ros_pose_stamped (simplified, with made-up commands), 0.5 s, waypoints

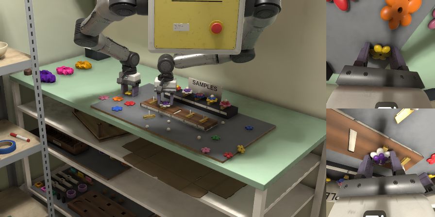R 349 92 62, 0 0 -100, 7 100 0, 44. L 534 266 25, 0 0 -100, 54 84 0, 51. Base. Camera -1465 89 836, 91 1 -41, 1 -100 1
right_pose: {position: {x: 0.3485, y: 0.0922, z: 0.0623}, orientation: {x: -0.033, y: -0.999, z: 0.002, w: 0.000}}
right_gripper: {position: 0.0444}
left_pose: {position: {x: 0.5338, y: 0.2663, z: 0.0248}, orientation: {x: 0.280, y: 0.960, z: 0.001, w: 0.001}}
left_gripper: {position: 0.0506}
base: {forward: 0.0000, left: 0.0000, turn_left: 0.000}

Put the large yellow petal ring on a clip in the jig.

right_pose: {position: {x: 0.3467, y: 0.0873, z: 0.0785}, orientation: {x: -0.038, y: -0.999, z: 0.002, w: 0.000}}
left_pose: {position: {x: 0.5317, y: 0.2650, z: 0.0434}, orientation: {x: 0.283, y: 0.959, z: 0.001, w: 0.002}}
left_gripper: {position: 0.0532}
base: {forward: 0.0002, left: 0.0002, turn_left: 0.000}
